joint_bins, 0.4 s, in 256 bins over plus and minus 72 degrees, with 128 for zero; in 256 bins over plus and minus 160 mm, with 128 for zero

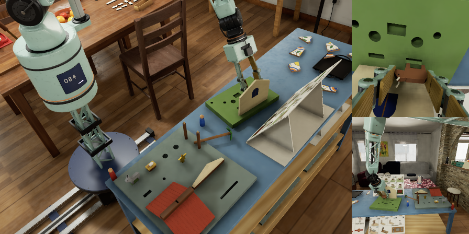R joints -47 65 93 103 -25 -50, 760 574 90, 48 -9 -87, 18 98 0, 64. Torso joints 355. Camera 1349 -369 1064, -55 43 -72, 70 71 -11

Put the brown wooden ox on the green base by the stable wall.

128 129 127 129 128 128 78 128
